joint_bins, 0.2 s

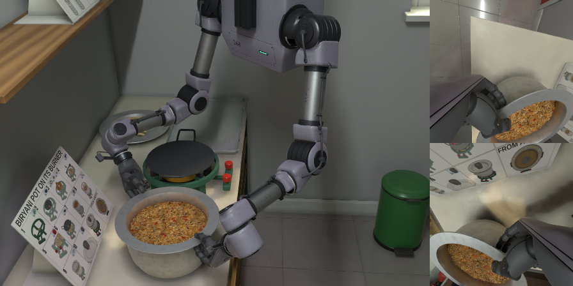R joints 13 3 78 51 -91 90, 470 -104 149, 0 100 -9, 0 -9 -100, 24, tips 15 27 124, 22 66 126, 5 67 125, -11 40 66, -27 38 59. L joints 15 15 72 63 -92 85, 470 202 149, 0 -100 -9, 0 -9 100, 26, tips 15 -27 124, 22 -68 125, 5 -68 125, -11 -40 66, -27 -37 59. Torso joints 587. Base. Camera 1093 1104 1122, -53 -68 -51, -78 63 -4

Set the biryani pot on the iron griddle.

128 128 128 128 128 128 42 128 130 128 128 124 128 128 125 128 128 128 128 128 128 128 128 128 128 128 128 128 52 128 126 128 128 130 128 128 131 128 128 128 128 128 128 128 128 128 128 128
